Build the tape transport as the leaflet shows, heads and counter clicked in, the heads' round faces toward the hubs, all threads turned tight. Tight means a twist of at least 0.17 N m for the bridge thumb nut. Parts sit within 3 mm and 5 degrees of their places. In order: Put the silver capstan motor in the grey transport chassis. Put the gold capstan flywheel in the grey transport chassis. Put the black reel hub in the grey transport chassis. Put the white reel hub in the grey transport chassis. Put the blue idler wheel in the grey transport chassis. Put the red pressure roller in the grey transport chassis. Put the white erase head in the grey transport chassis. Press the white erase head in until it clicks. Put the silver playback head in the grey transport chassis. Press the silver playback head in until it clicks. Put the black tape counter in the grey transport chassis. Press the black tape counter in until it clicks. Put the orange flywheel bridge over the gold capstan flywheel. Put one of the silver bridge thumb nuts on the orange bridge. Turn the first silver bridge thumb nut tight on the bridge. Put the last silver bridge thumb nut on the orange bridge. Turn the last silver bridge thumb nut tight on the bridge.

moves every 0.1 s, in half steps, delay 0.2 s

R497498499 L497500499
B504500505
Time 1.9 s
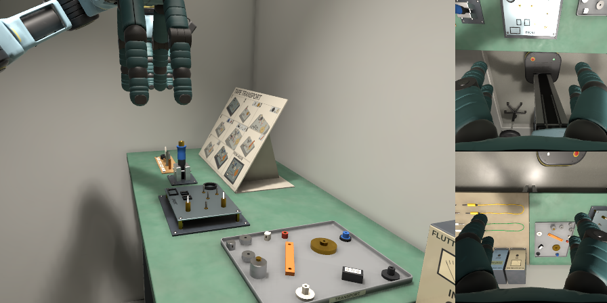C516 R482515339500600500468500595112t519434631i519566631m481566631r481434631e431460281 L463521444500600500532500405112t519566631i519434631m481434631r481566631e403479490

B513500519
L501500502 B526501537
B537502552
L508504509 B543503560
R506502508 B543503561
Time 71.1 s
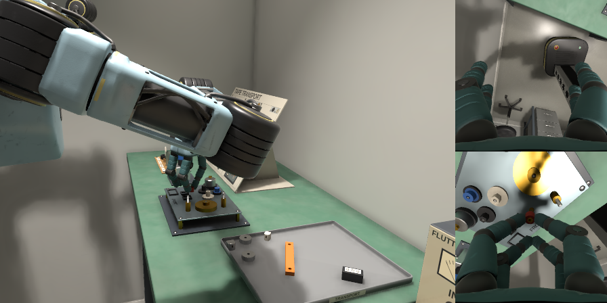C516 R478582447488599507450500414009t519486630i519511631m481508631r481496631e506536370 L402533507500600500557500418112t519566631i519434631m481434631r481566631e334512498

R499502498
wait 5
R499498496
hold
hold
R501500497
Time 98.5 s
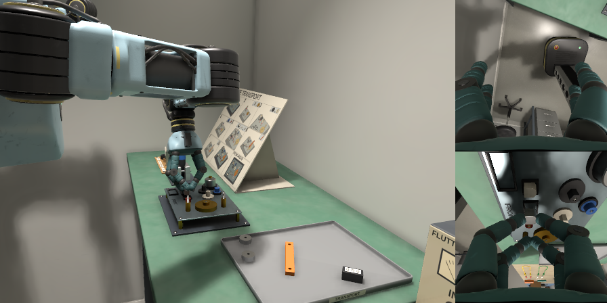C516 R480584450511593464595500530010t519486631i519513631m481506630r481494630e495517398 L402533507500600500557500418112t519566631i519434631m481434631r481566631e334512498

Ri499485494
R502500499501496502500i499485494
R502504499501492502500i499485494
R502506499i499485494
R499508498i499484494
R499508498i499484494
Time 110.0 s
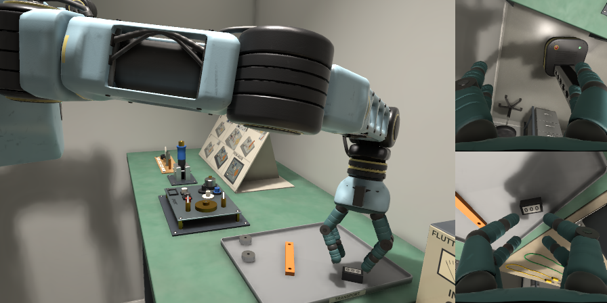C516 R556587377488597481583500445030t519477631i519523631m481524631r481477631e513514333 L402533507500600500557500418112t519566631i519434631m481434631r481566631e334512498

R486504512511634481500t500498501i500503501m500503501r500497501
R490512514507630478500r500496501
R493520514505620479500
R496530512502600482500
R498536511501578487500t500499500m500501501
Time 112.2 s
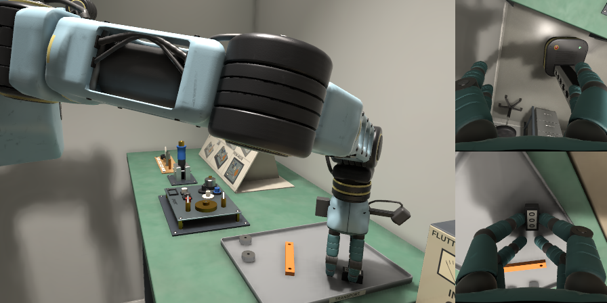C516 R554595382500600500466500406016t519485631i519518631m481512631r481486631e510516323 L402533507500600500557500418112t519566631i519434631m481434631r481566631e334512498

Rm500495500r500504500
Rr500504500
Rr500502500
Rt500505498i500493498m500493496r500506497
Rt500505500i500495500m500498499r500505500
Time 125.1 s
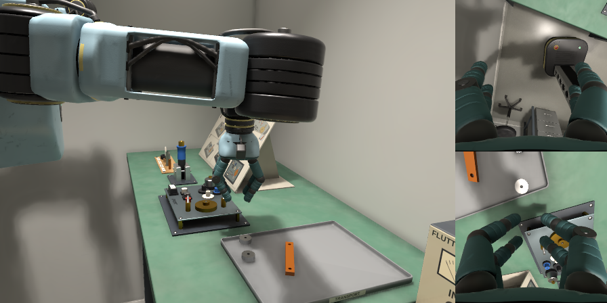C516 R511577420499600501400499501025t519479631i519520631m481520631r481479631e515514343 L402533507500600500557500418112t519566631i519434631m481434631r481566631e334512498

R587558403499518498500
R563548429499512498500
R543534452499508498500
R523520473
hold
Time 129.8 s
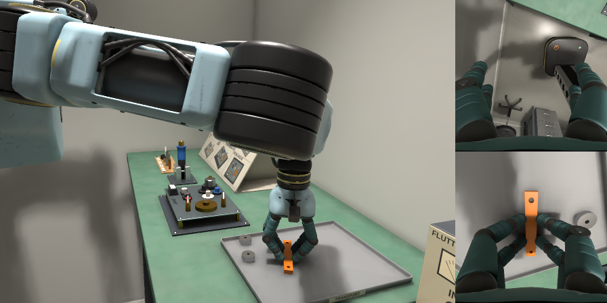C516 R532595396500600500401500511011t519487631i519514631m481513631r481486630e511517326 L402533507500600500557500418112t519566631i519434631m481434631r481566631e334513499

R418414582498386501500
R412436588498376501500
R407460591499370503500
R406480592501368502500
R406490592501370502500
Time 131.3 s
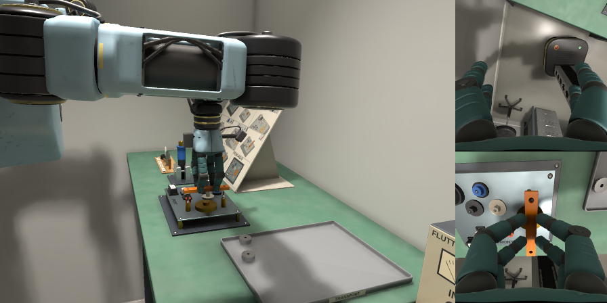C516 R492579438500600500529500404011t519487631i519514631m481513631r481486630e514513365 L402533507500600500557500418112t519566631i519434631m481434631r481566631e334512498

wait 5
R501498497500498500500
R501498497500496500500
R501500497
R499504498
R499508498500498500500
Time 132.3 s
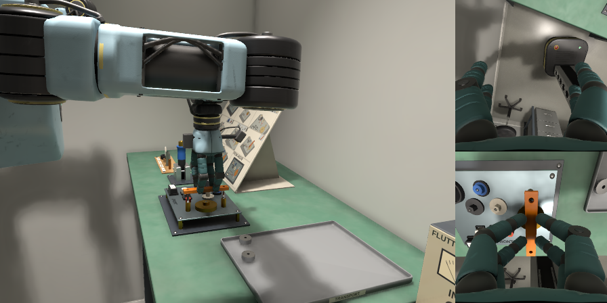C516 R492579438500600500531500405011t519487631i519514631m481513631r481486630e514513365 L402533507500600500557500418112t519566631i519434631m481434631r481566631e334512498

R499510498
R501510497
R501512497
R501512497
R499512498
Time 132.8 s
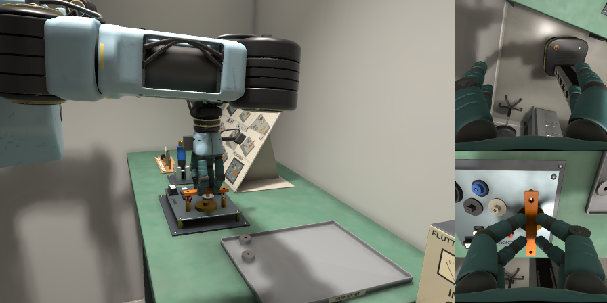C516 R492580438500600500532500405011t519487631i519514631m481513631r481486630e514514366 L402533507500600500557500418112t519566631i519434631m481434631r481566631e334512498

R499512498
R499512498
R501512497
R499512496
R499510496
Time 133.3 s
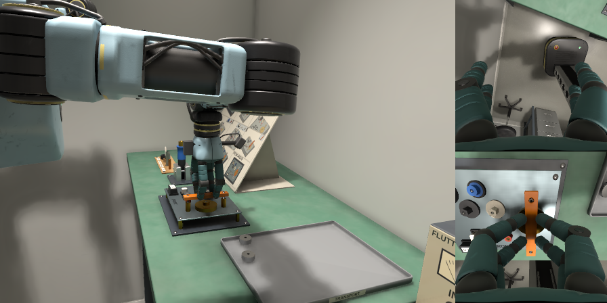C516 R492583438500600500532500405011t519487631i519514631m481513631r481486630e513515366 L402533507500600500557500418112t519566631i519434631m481434631r481566631e334512498

hold
R499502498
hold
hold
Rt500506498i500491497m500491497r500508497
Rt500502499i500497499m500497499r500503499
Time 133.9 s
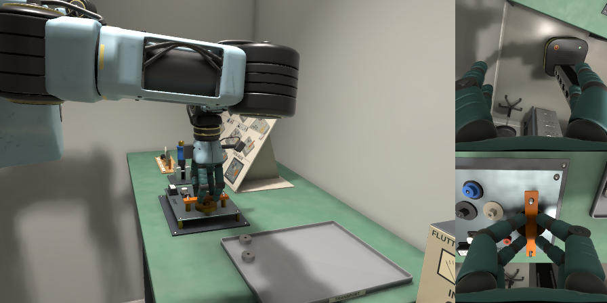C516 R492585438500600500532500405011t519487631i519514631m481513631r481486630e513516366 L402533507500600500557500418112t519566631i519434631m481434631r481566631e334512498

Rt500499500i500501500m500501500r500499500
Rt500497500i500503500m500503500r500497500
Rt500495500i500505500m500505500r500495500
Rt500489500i500510500m500510500r500490500
Rt500491500i500508500r500492500
Rt500495500i500505500m500506500
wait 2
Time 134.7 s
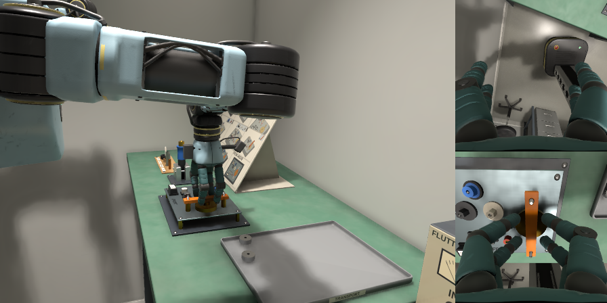C516 R492585438500600500532500405030t519477631i519523631m481522631r481477631e513516366 L402533507500600500557500418112t519566631i519434631m481434631r481566631e334512498

R501498497
hold
R501496497
R499488496500498500500
R500480493500494500500
R508470483500482500500
R516464470500466500500
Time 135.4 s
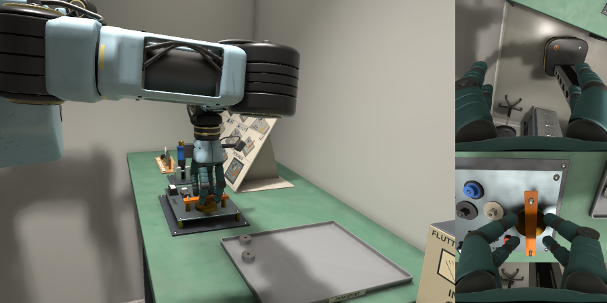C516 R492584438500600500533500406032t519476631i519524631m481525631r481475631e513516366 L402533507500600500557500418112t519566631i519434631m481434631r481566631e334512498

R529470449501440502500
R540482430501416502500
R552496412501394502500
R562506403500378500500
R568520401500370500500
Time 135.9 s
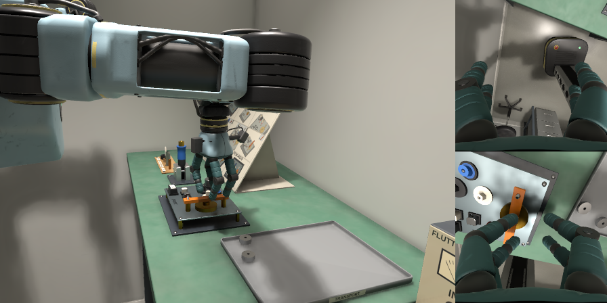C516 R497579430500600500564500423032t519476631i519524631m481525631r481475631e515513358 L402533507500600500557500418112t519566631i519434631m481434631r481566631e334512498

R571534404500370500500e491498405
R564546416500382500500
R554550430500400500500
R539544450500426500500
R525532466500450500500
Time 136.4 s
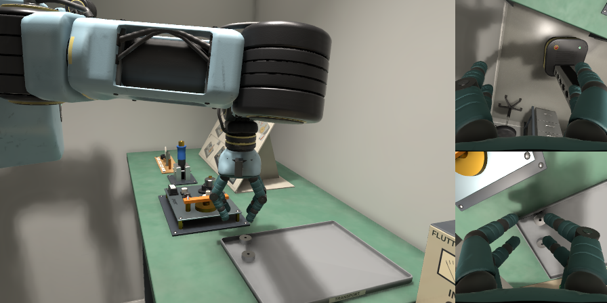C516 R510584411499600500600501498032t519476631i519524631m481525631r481475631e514512338 L402533507500600500557500418112t519566631i519434631m481434631r481566631e334512498

R514518481500472500500
hold
hold
R499500498
hold
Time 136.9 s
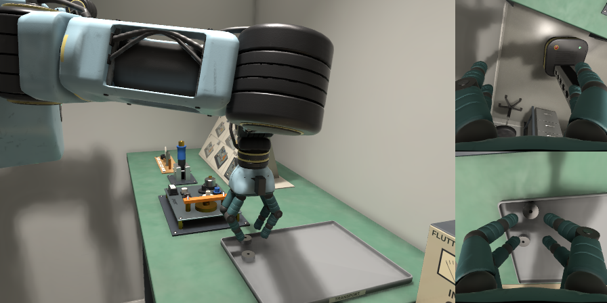C516 R515590406499600500596501527032t519476631i519524631m481525631r481475631e513514332 L402533507500600500557500418112t519566631i519434631m481434631r481566631e334512498

hold
hold
hold
R497498499
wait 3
R499506498501498497500
R500512500
R500524500
R499532498
R499532498
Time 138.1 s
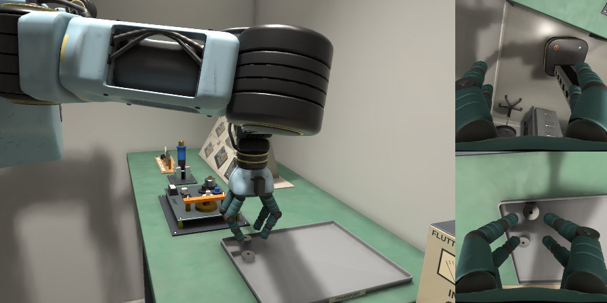C516 R514590406500600500596500527032t519476631i519524631m481525631r481475631e513514332 L402533507500600500557500418112t519566631i519434631m481434631r481566631e334512498

R499526498
R499516498
hold
hold
hold
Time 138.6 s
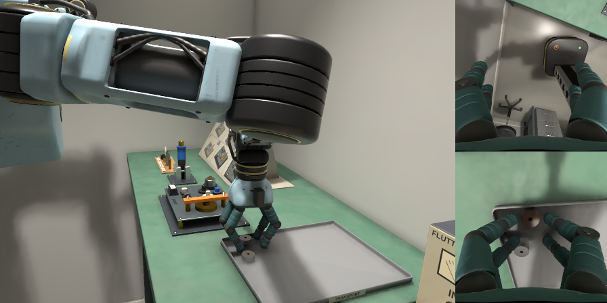C516 R515596406500600500596500527032t519476631i519524631m481525631r481475631e513516334 L402533507500600500557500418112t519566631i519434631m481434631r481566631e334512498

hold
Rt500504500i500495500m500495500r500504500
hold
Rt500504500m500495500r500504500
Rt500504500i500495500m500495500r500504500
Rt500504500i500495500m500495500r500504500
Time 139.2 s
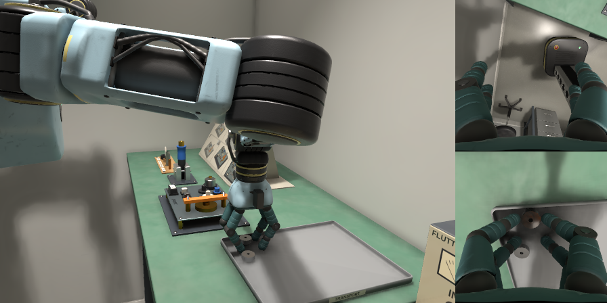C516 R514596406500600500596500527025t519479631i519521631m481521631r481478631e513516334 L402533507500600500557500418112t519566631i519434631m481434631r481566631e334512498

Rt500499500i500501500m500495500r500504500
Ri500501499m500495500r500504500
Rm500495500r500504500
Rm500495500r500504500
Ri500501500m500495500r500504500
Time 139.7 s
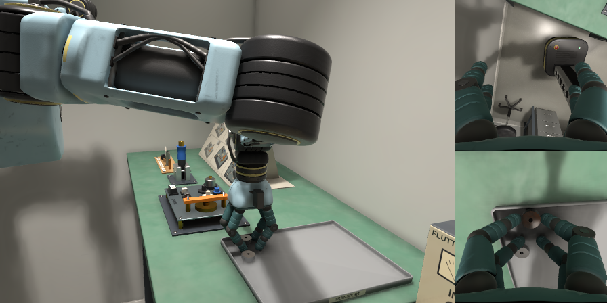C516 R514596406500600500596500527024t519479631i519520631m481514631r481484631e513516334 L402533507500600500557500418112t519566631i519434631m481434631r481566631e334512498

Rm500495500r500504500
Rm500495500r500504500
Rm500495500r500499500
Rt500502500i500497500m500498499r500502500
Rt500506499i500491498m500493496r500507497
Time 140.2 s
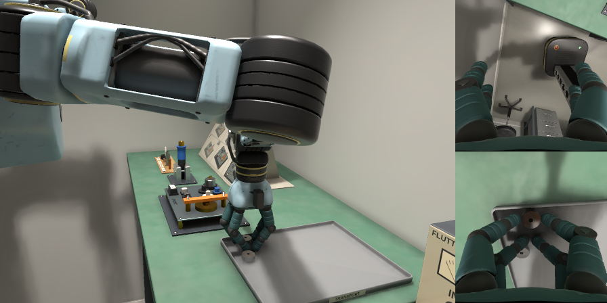C516 R514596406500600500596500527025t519479631i519521631m481507631r481489631e513516334 L402533507500600500557500418112t519566631i519434631m481434631r481566631e334512498

Rt500504500i500496500m500498500r500504500
Rt500499500i500501500r500503501
hold
Ri500501500r500505500
Rt500503499i500496499m500496498r500504498
Rt500507498i500490497m500491495r500509495
Rt500510497i500485495m500486492r500514492
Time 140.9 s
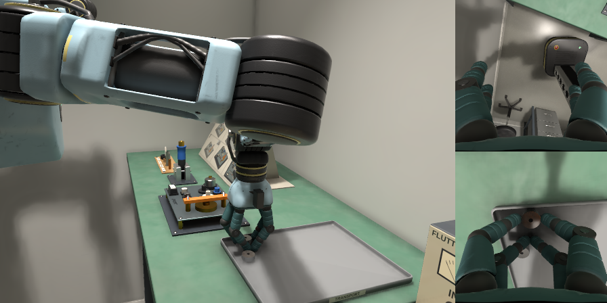C516 R514596406500600500596500527024t519480631i519520631m481505631r481492632e513516334 L402533507500600500557500418112t519566631i519434631m481434631r481566631e334512498

R501492497m500486493
R499482498i500486495
R499460498500498500500
R498434501500496500500
R497414509500486500500
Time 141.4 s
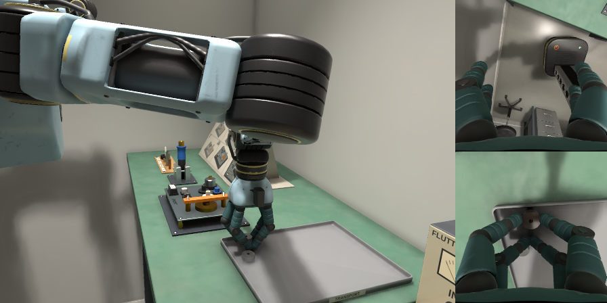C516 R514595406500600500596500527019t519482630i519518630m481504630r481493630e513516333 L402533507500600500557500418112t519566631i519434631m481434631r481566631e334512498

R495406525500472500500
R489416548500448500500e512464543
R485436575500422500500
R478460599500398500500
R471480618500380500500
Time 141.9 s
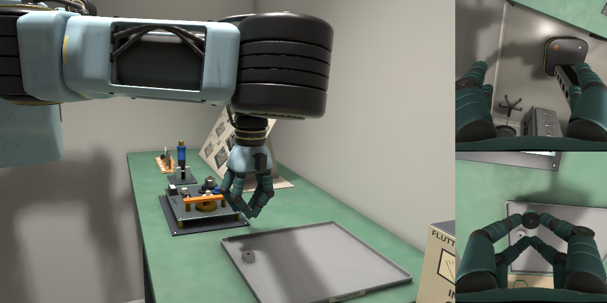C516 R514579411500600500589499545019t519482630i519518630m481504630r481493630e514511334 L402533507500600500557500418112t519566631i519434631m481434631r481566631e334512498

R469492622500378500500
R469502612500386500500
R474510590500408500500
R479516562503434501500
R487516538503460501500
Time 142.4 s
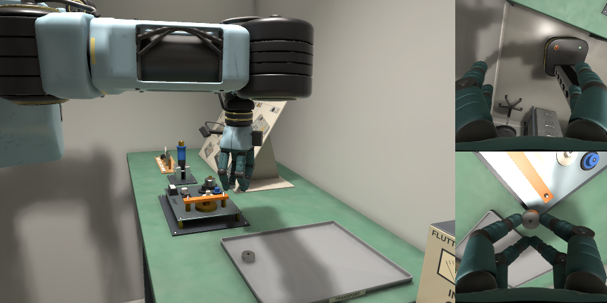C516 R508576434500600499531501595019t519482630i519518630m481504630r481493630e515509357 L402533507500600500557500418112t519566631i519434631m481434631r481566631e334512498

R492512517
R497506507502492499500
hold
hold
hold
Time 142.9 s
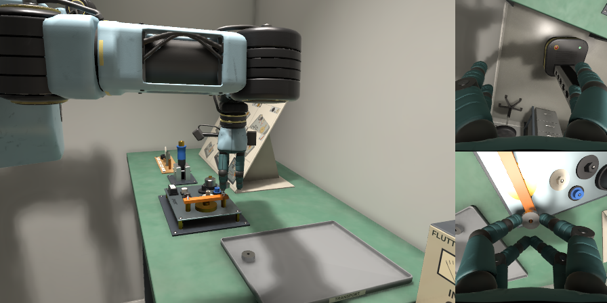C516 R506578441500600500508500600019t519482630i519518630m481504630r481493630e514511365 L402533507500600500557500418112t519566631i519434631m481434631r481566631e334512498

hold
R498500497
R496502498
R496504498
R498506497
R499510498
R501510497
R501512497
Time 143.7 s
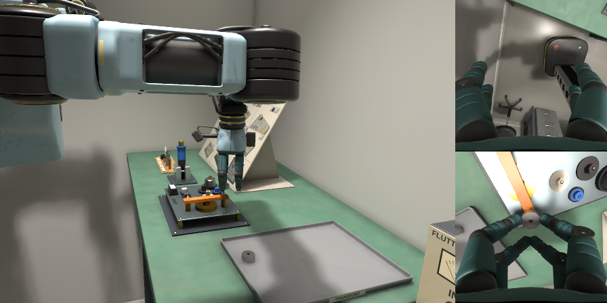C516 R506579441500600500508500600019t519482630i519518630m481504630r481493630e514511366 L402533507500600500557500418112t519566631i519434631m481434631r481566631e334512498

R499512496
R498512497
R499510498
R499510498
R501510497
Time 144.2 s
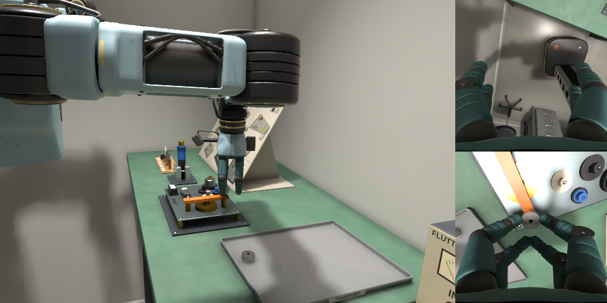C516 R506581441500600500508500600019t519482630i519518630m481504630r481493630e514512366 L402533507500600500557500418112t519566631i519434631m481434631r481566631e334512498

R501498497
R501498497
hold
hold
hold
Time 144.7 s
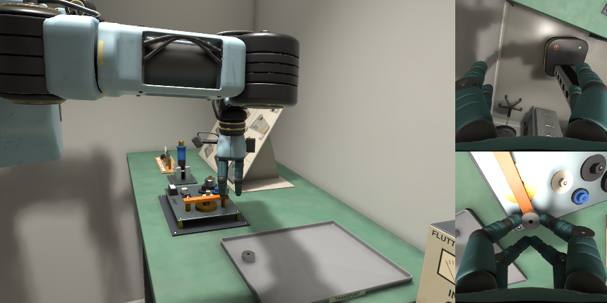C516 R506582441500600500508500600019t519482630i519517630m481504630r481493630e514513366 L402533507500600500557500418112t519566631i519434631m481434631r481566631e334512498

hold
R501500497500502500500
R499500496500516500500t500512495i500481492m500481489r500519490
R499500491500536500500t500513495i500480492m500480488r500520489
R497500488500566500500t500514495i500479491
R493498483500596500500m500480488
R491500480500622500500
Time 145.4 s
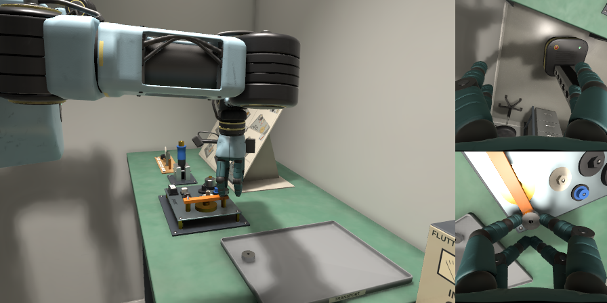C516 R506582440500600500519500598019t519483630i519517630m481504630r481493630e514513366 L402533507500600500557500418112t519566631i519434631m481434631r481566631e334512498

R485500478500638500500
R481500482500648500500
R477500484500652500500
R475500488500654500500
R474500493500654500500e499502503
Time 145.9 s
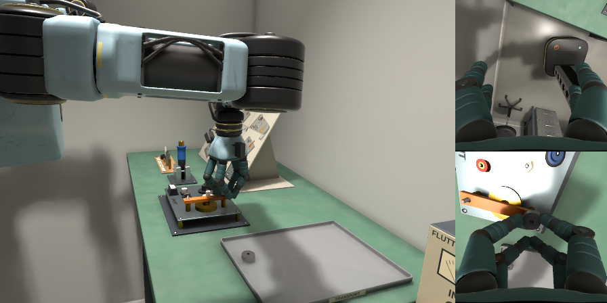C516 R503582438500600500588500548018t519483630i519518630m481504630r481493630e514513363 L402533507500600500557500418112t519566631i519434631m481434631r481566631e334512498

R473500499500654500500
R473500503500652500500
R476500507498652501500
R479500512499654503500
R482500517500654500500
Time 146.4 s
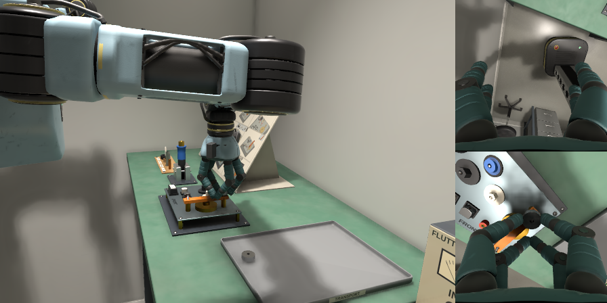C516 R499582438500600500584500446019t519484630i519518631m481504630r481493630e514514363 L402533507500600500557500418112t519566631i519434631m481434631r481566631e334512498

R487500521500654500500
R493500522500654500500
R497500521500654500500
R502500521500654500500e493508519
R508500519500654500500e493506519
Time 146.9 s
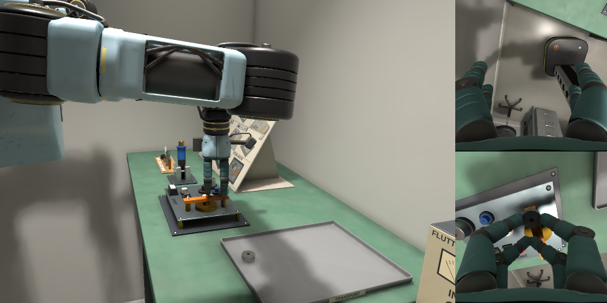C516 R497582442500600500492500400019t519483630i519518630m481504630r481493630e513517367 L402533507500600500557500418112t519566631i519434631m481434631r481566631e334512498

R511500517500654500500e495506513
R515500512500654500500e495508511
R517500508502654499500e497508507
R519500504502654499500e498508501
R521500498500654500500e499510496
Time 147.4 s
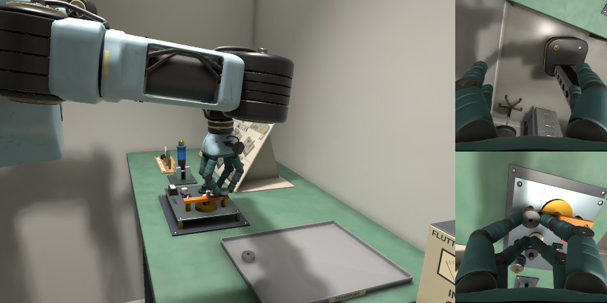C516 R500582445500600500409500459019t519482630i519517630m481504630r481493630e512518370 L402533507500600500557500418112t519566631i519434631m481434631r481566631e334512498

R520500494501654502500e501506494
R519500489501654502500e502508489
R516500484500652500500
R512500482500634500500
R507500486500610500500e499526484
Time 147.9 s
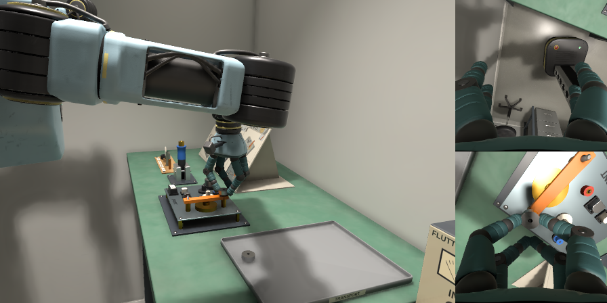C516 R504582445500600500420500560019t518482630i519517630m481504630r481493630e512519369 L402533507500600500557500418112t519566631i519434631m481434631r481566631e334512498

R504500488500572500500e497530488
Re496528493
R499500496500516500500
hold
hold
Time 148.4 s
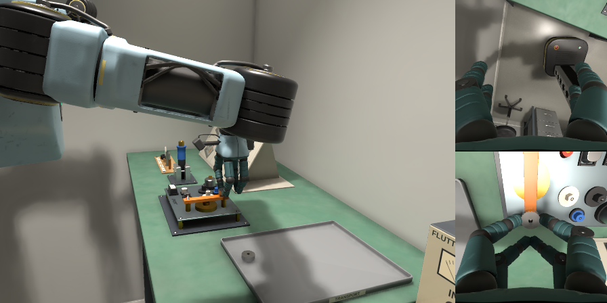C516 R506582443500600500469500595019t518482630i519517630m481504630r481493630e512523366 L402533507500600500557500418112t519566631i519434631m481434631r481566631e334512498

hold
R497500499502486499500t500507498i500489496m500489495r500511495
R495500503502468499500t500499500i500499500m500499500r500499500
R493500507502438499500t500498500i500502500m500502500r500498500
R491500511500408500500t500496500i500504500m500504500r500496500
R487500513502380499500t500493500i500508500m500513500r500488500
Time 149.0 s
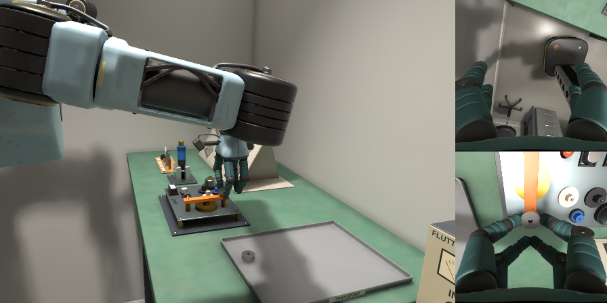C516 R506582443500600500464500593020t518481630i519518630m481504631r481492631e512524366 L402533507500600500557500418112t519566631i519434631m481434631r481566631e334512498

R482498512502362499500t500492500i500506500m500517500r500487500
R480498509502352499500t500496500i500502500r500489500
R476498504502348499500t500502500m500509500
R476498500502346499500
R476498492502346499500
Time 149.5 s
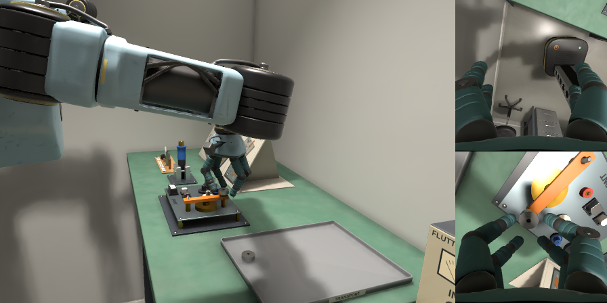C516 R503583446500600501408500539036t518472631i519524631m481519631r481479631e511523369 L402533507500600500557500418112t519566631i519434631m481434631r481566631e334512498

R478500488502346499500
R480500485500346500500
R482498481500346500500
R486498476501346502500
R492498474501344502500e507482486
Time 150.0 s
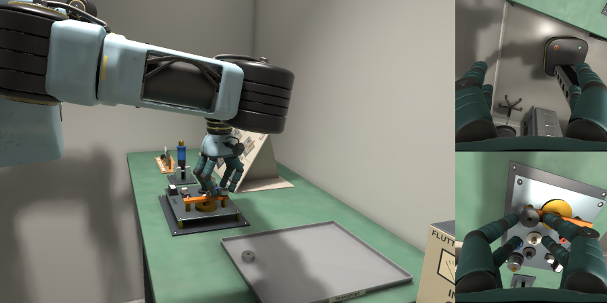C516 R498582445500600502422501438031t518476631i519523631m481523631r481477631e512521369 L402533507500600500557500418112t519566631i519434631m481434631r481566631e334512498

R497500473501344502500
R501500473500346500500
R507500474500346500500
R510498476498346501500
R515498480498346501500
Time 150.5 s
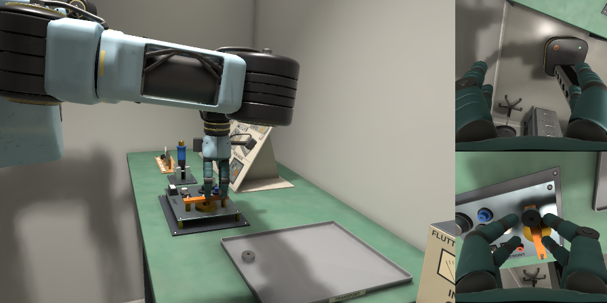C516 R497582440498600500519501402031t518476631i519523631m481523631r481477631e513518366 L402533507500600500557500418112t519566631i519434631m481434631r481566631e334512498

R519498485498346501500
R521498488498346501500
R524498493498344501500
R525498498499344498500
R524500503499344498500
